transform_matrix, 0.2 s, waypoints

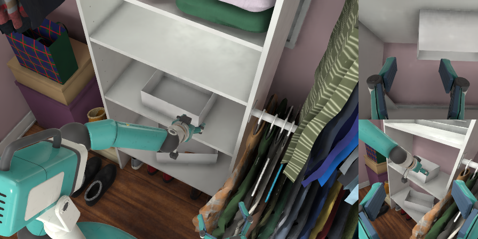R 307 -262 1032, 74 67 -7, 67 -73 15, 96. L 637 -25 826, 79 0 -61, 0 100 0, 65. Camera -43 -317 1937, 50 25 -83, 47 -88 1
right matrix: -0.052 0.671 0.740 0.307 0.161 -0.725 0.669 -0.262 0.986 0.154 -0.071 1.032; gripper: 0.096
left matrix: -0.610 -0.003 0.793 0.637 -0.001 1.000 0.002 -0.025 -0.793 0.001 -0.610 0.826; gripper: 0.065

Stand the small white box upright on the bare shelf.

right matrix: -0.052 0.670 0.740 0.307 0.162 -0.726 0.668 -0.262 0.985 0.154 -0.071 1.032
left matrix: -0.616 -0.004 0.788 0.601 -0.001 1.000 0.005 -0.026 -0.788 0.002 -0.616 0.839
